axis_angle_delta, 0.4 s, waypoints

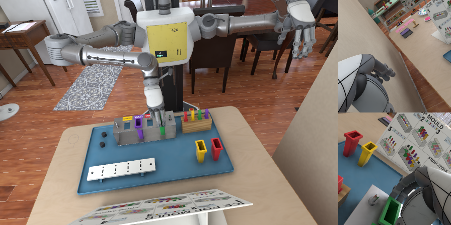R 573 -95 842, 1 1 -100, 100 0 1, 51, tips 13 15 134, 26 82 136, 7 82 136, -11 47 60. L 539 406 1086, 0 0 -100, -100 0 0, 104, tips 9 10 133, 25 -112 135, 7 -113 135, -11 -113 131. Base. Camera 1146 -93 1403, -73 5 -68, 12 99 -6

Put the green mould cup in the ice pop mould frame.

right position: 0.1 0.5 2.0; rotation: -0.93 0.38 0.01 1.0; gripper: 5.6; thumb: 0.0 -0.3 0.0; index: 0.0 0.4 0.0; middle: 0.0 0.4 0.0; ring: 0.0 0.0 0.0
left position: 0.0 0.0 0.0; rotation: 0.58 -0.81 -0.09 0.1
base: 0.0 0.0 0.0
